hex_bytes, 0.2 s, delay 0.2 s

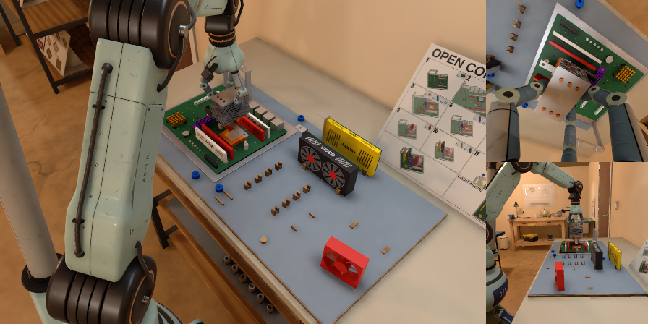R -60 569 791, 0 100 0, -63 0 78, 43, tips 0 -40 147, 17 18 142, -17 18 143. Base. Camera 726, -3 71 70, 100 4 0

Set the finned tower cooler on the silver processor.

7FF804843800800800CCD800800800800800800800800800800800800
